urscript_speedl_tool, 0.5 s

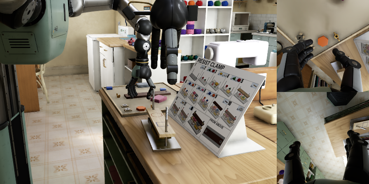R 63 118 577, 0 100 0, -2 0 100, 126, tips 0 -75 145, 23 74 147, 0 74 147, -23 74 147. L 14 377 1220, -2 100 1, 92 2 -39, 54, tips 0 37 145, 23 -35 147, 0 -35 147, -23 -35 147. Base. Camera 461, 0 28 96, 100 0 0

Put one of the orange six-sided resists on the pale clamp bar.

speedl(in_tool([-0.001, -0.002, 0.001, 0.00, 0.00, 0.00]), a=5) # right
rq_move(0) # right
set_thumb([0.000, 0.000, 0.000]) # right
set_index([0.000, 0.000, 0.000]) # right
set_middle([0.000, 0.000, 0.000]) # right
set_ring([0.000, 0.000, 0.000]) # right
speedl(in_tool([0.005, -0.003, 0.037, -0.01, 0.00, 0.01]), a=5) # left
rq_move(145) # left
set_thumb([0.000, 0.000, 0.000]) # left
set_index([0.000, 0.000, 0.000]) # left
set_middle([0.000, 0.000, 0.000]) # left
set_ring([0.000, 0.000, 0.000]) # left
set_base([0.000, 0.000, 0.000])
